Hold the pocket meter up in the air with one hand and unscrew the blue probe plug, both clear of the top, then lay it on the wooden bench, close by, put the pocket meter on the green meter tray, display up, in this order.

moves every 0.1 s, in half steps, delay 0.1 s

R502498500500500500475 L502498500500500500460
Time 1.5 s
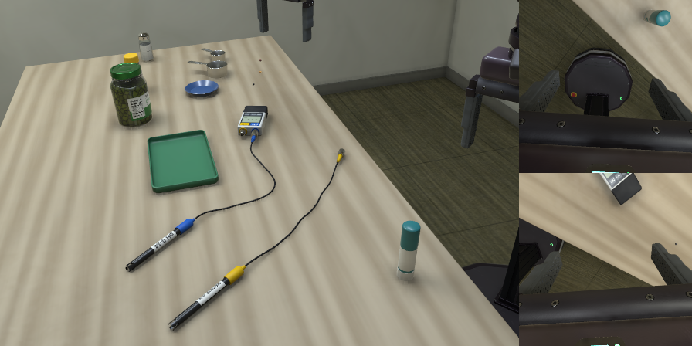C533 R506596533500600500424500565110e554470551 L574593392500600500424500565110e656572415

R500502498498496502500 L500500500496504503460
R491510497494492503500 L494502503491510508460
R483520495489486506500 L487502504486516513500
R476528492485480509500 L479502506480522516500
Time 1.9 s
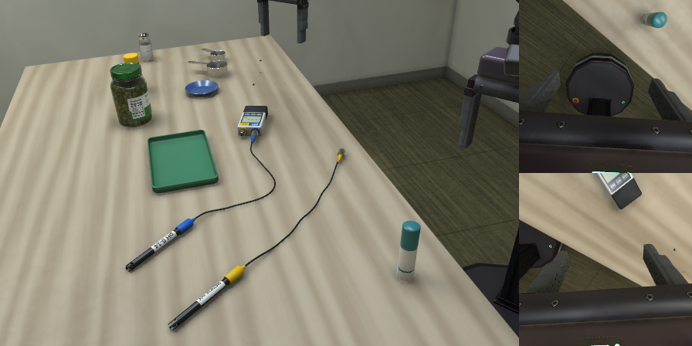C533 R504599533498600495420501560085e553471551 L572594393495600494429501570095e658573414

R472534491483476509500 L477504508477526518460
R470540489481474509500 L475504508475528521468
R469544487479474510500 L473502509475530523500
R470548489479474510500 L471502507475530523500
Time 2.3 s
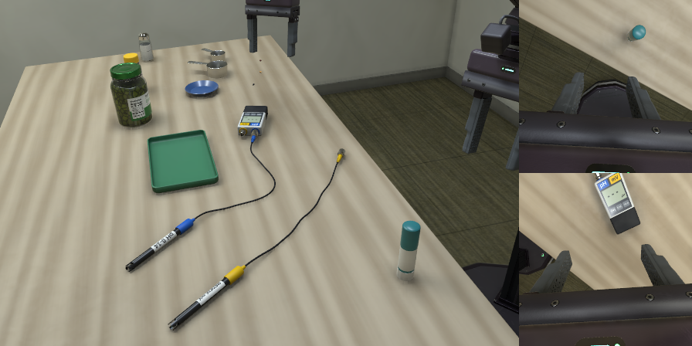C533 R496608530494598480410503544085e548479551 L566595394477595478445506583048e664574408

R472554491481474509500 L473502507475528523500
R472562491481474509500 L473500509475530523500
R474560490483474509500 L471500511475530521500
R479552494487478508500 L471500511475530521500
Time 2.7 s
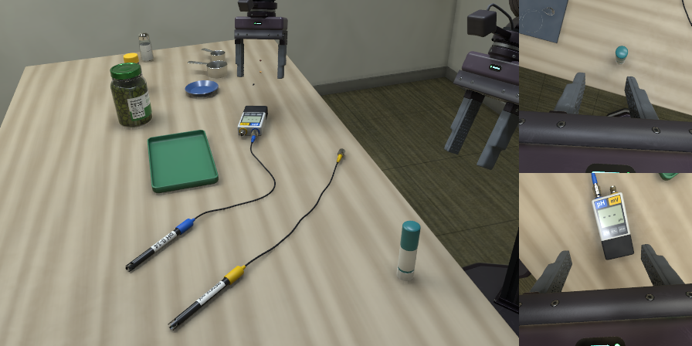C533 R490621528494594465403502524085e542493549 L559595396457584468463516592048e669571395

R485540496489484506500 L471500511475530523500
R491524495493490505500 L474500513475530523500
R498512498497494505500 L474498513475530523500
L474498515475528523500
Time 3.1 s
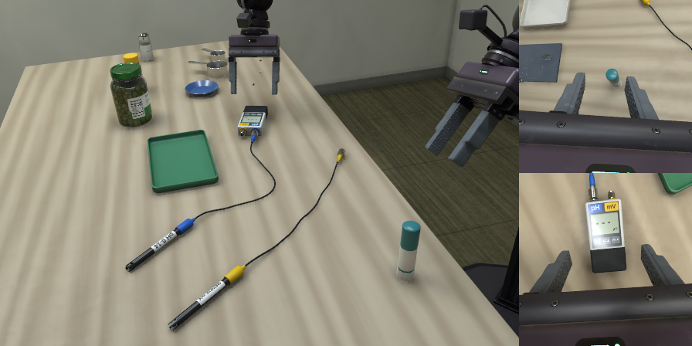C533 R487628527494591459401500515085e539500547 L553596399439571465479528594048e670563382

L474500515475528521500
L474500515475530521500
R502498500 L474500517473530521500
R502498500 L474498517473530521500
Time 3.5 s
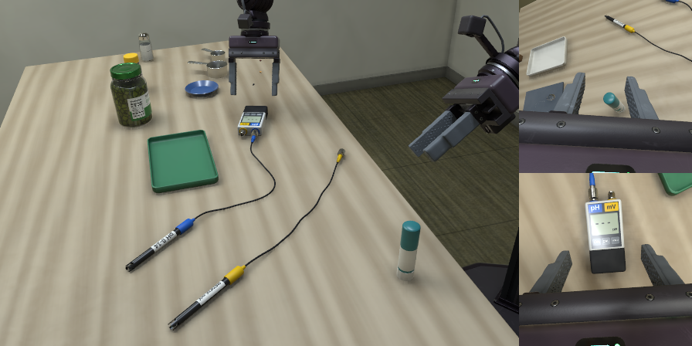C533 R487628527494591459401500514085e539501547 L547596402421553469493543590048e663550369

L476498516475530523500
L476498516475530523500
L477498518473530521500
L477498520473530521500e469490507
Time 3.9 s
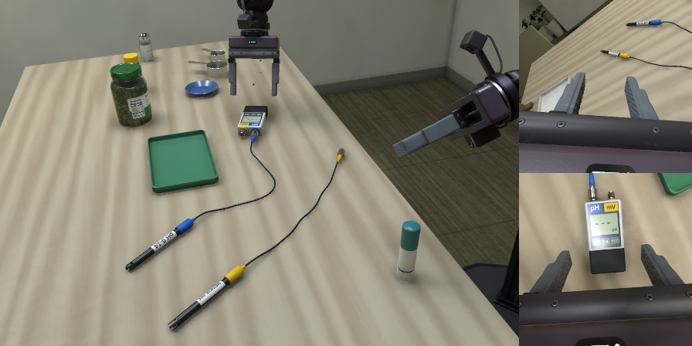C533 R487628527494591459401500514085e539501547 L540596406407532481506563578048e654543367

L479498518477526520500e471492509
L482498515481524518500
L488500512484518513500
L493500507490512510500
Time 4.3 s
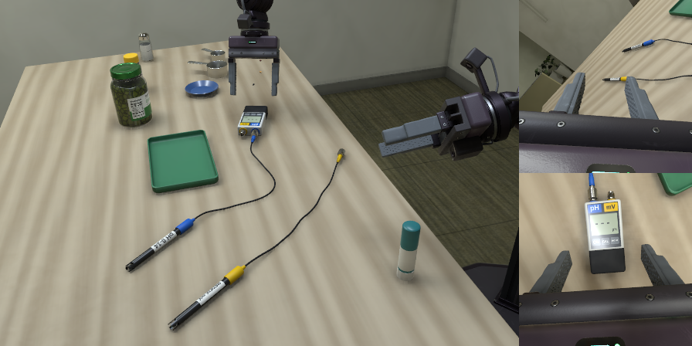C533 R487628527494591459401500514085e539501547 L535596409402518494509574566048e650542368

L497498507495508505500
hold
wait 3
L504498499
R504496499 L506498499
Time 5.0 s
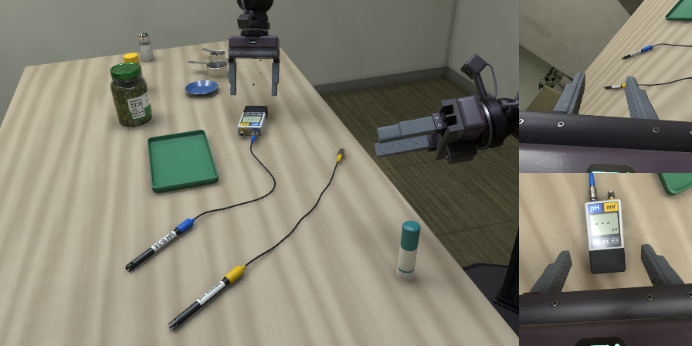C533 R487628527494591459401500514085e539501547 L534596410401515498510577563048e649542369

hold
hold
hold
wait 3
Re500506502 Le496504499
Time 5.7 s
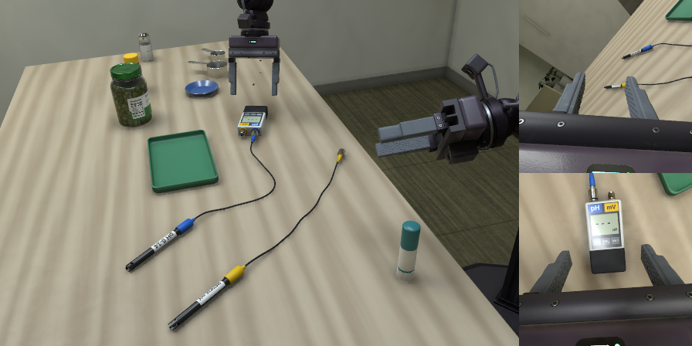C533 R487628527494591459401500514085e539500547 L535596409401515498510577563048e649542369

R504496501e502508502 Le497506494
Re502504502 L504496499
R502496502e503508504 Le499508494
Re505510503 Le499510494
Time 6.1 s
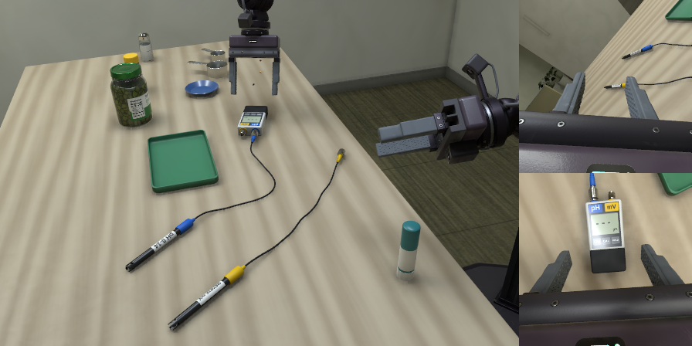C533 R487628527494591459401499514085e540501548 L535595409401515498510577563048e649543367

Re505510503 Le499512494
Re507510505 Le499512492
Re507512505 Le499514492
R502496502e507512505 Le501516492
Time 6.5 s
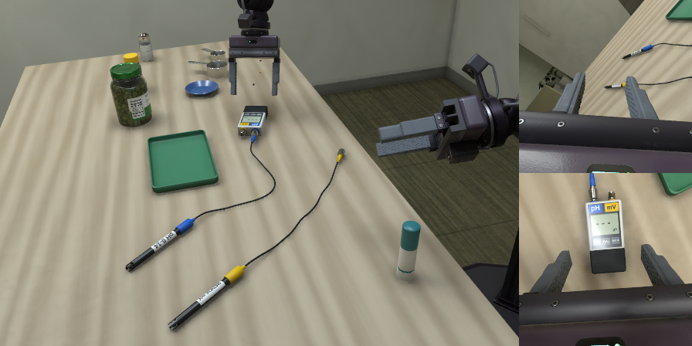C533 R487628527494591459401500514085e541502549 L535596409401515498510577563048e650545366

Re509512505 Le500516490
R502496500e509514505 Le500518490
Re509514503 Le500518490
Re511514502 Le500518490
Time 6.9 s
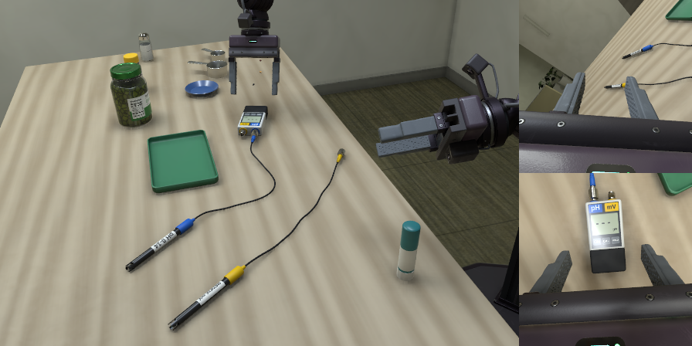C533 R487627527494591459401500514085e544503550 L535596409401515498510577563048e651549363

Re511516504 Le502520489
Re511516502 Le502520489
Re511518502 Le502520489
Re513518502 Le503522491
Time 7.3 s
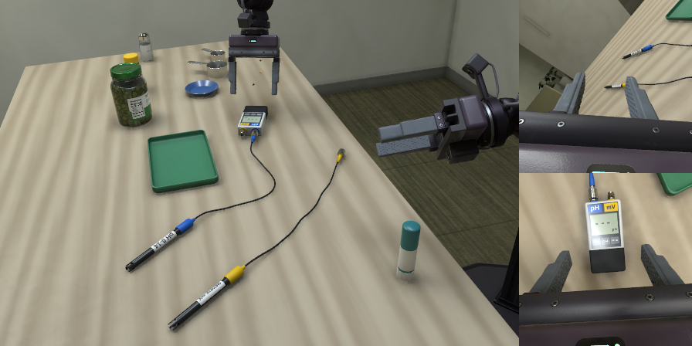C533 R487627527494591459401499514085e547506551 L535595409401515498510577563048e652553360

Re512518500 Le503520491
Re512520500 Le503520491
Re512520500 Le503522491
Re512520500 Le503522493
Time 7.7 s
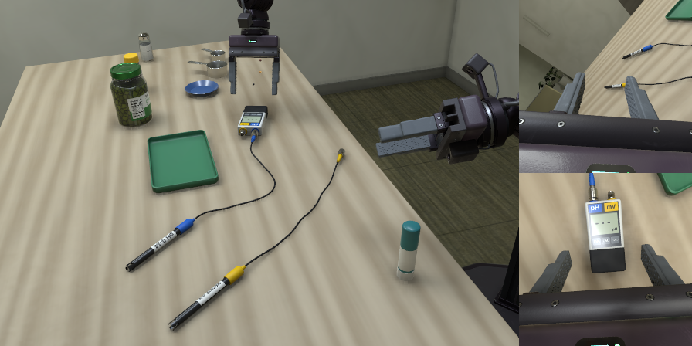C533 R487627527494591459401500514085e551510552 L535595410401515498510577563048e653558357

Re510520498 Le503522493
Re510520498 Le503522493
Re510520498 Le503520493
Re510520496 Le503520495
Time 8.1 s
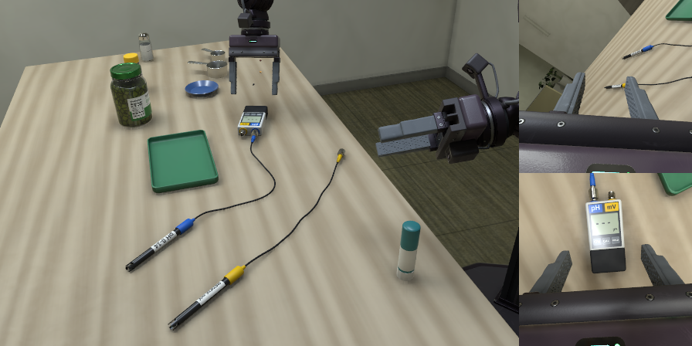C533 R487627527494591459401500514085e554513552 L535595409401515498510577563048e655563356

Re510520496 Le503520495
Re510522496 Le501522496
Re511522496 Le501522496
Re511524496 Le503524495
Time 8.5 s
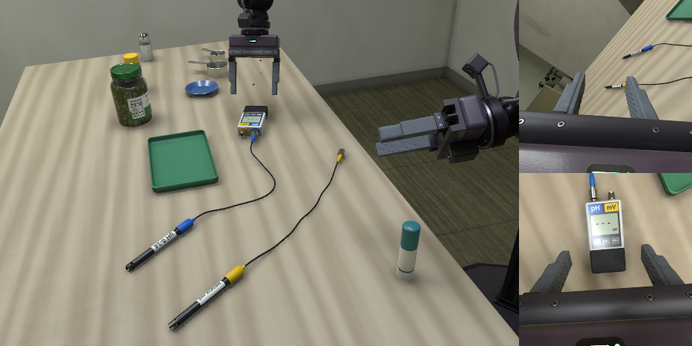C533 R487627527494591459401499514085e558517551 L535595410401515498510577563048e656567354

Re511524494 Le503524495
R502498500e511524494 Le503524495
Re509526494 Le502526498
Re509524494 Le502524498
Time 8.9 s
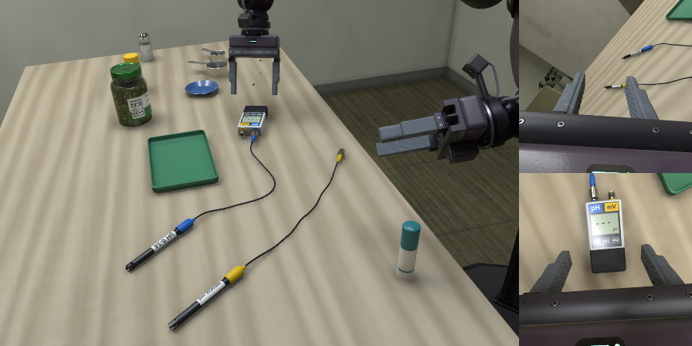C533 R487627527494591459401500514085e561520550 L535595409401515498510577563048e657571353

Re509524494 L502500502e502524498
Re507522495 Le500522498
Re505520495 Le500518498
Re503518495 Le500516500
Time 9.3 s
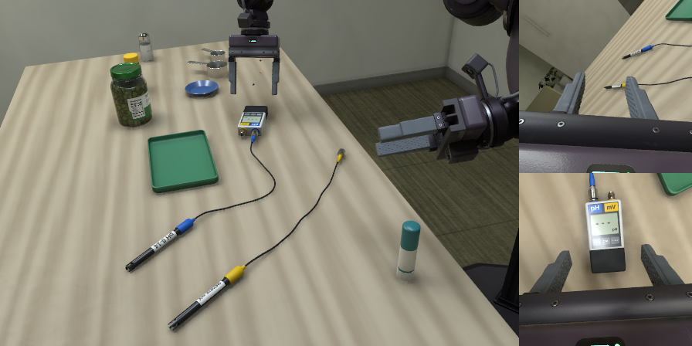C533 R487627527494591459401500514085e564525549 L535595410401515498510577563048e658577353

Re501516496 Le500516500
R502500500e501514496 Le498514500
Re499514496 Le498512500
L502500500
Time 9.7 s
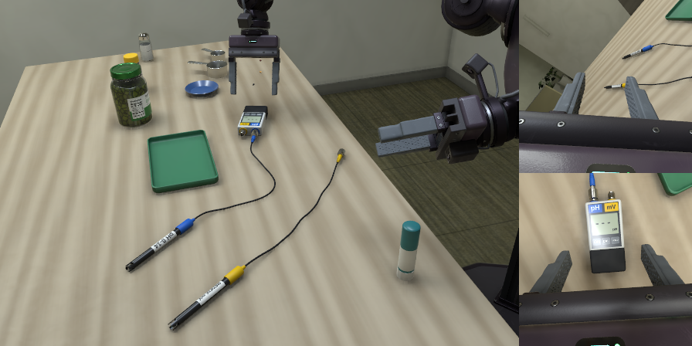C533 R487628527494591459401500514085e566528548 L535596410401515498510577563048e658580352

Re498508498 Le498506500
hold
R504500499e498508498 Le498506500
hold
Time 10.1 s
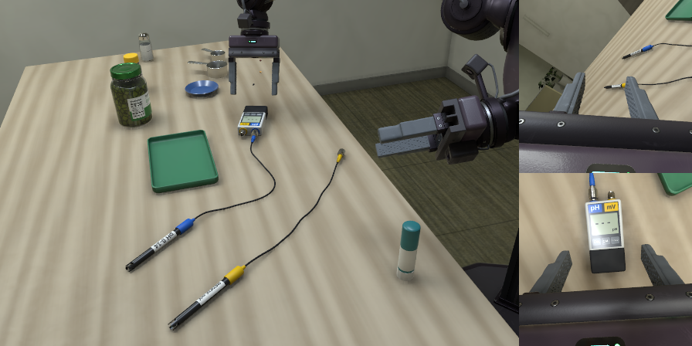C533 R487628527494591459401500514085e566529548 L534596409401515498510577563048e658581352

hold
hold
hold
R503518504
R503538506
